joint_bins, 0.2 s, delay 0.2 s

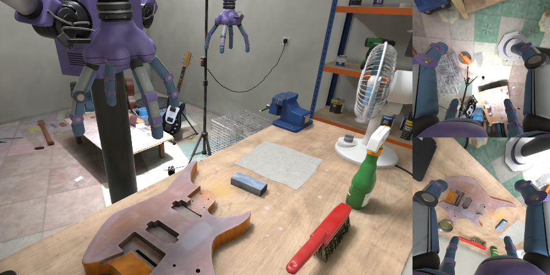R joints -6 119 99 -88 93 101, 492 -550 292, 2 4 -100, 53 85 4, 194, tips 0 -107 179, 107 0 179, 0 107 179, -107 0 179. L joints -4 134 118 -71 79 -89, 447 400 293, 0 -4 -100, 4 -100 5, 194, tips 0 107 179, 107 0 179, 0 -107 179, -107 0 179. Camera 808 -1003 504, -28 85 -45, 95 32 2

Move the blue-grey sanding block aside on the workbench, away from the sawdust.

121 112 121 163 96 135 211 128 131 128 121 128 128 128 121 128 135 128 128 121 106 119 156 115 150 211 128 126 128 121 128 128 128 135 128 135 128 128
